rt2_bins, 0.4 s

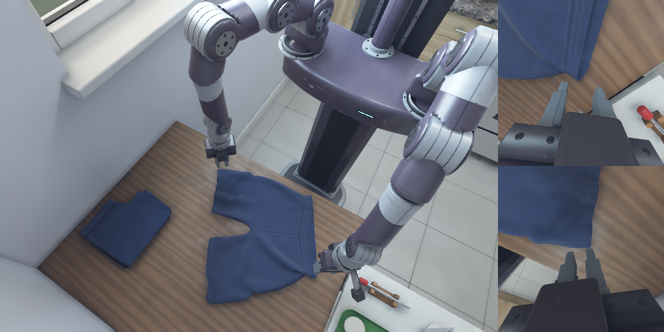R 368 -261 95, 0 0 -100, 73 -69 0, 18. L 473 201 84, 9 -11 -99, -60 79 -14, 40. Base. Camera 752 96 957, -43 -27 -86, -58 82 3

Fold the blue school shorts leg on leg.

0 136 136 149 128 128 165 183 119 130 150 130 134 171 133 128 128 128
